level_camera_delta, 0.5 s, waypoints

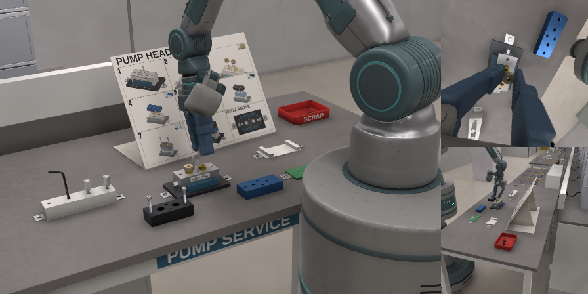R -53 579 1353, 11 97 -20, 47 -23 -85, 19. Base. Camera 675, -1 39 92, 100 3 0

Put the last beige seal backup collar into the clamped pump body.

R501517499500500500490 B500500500
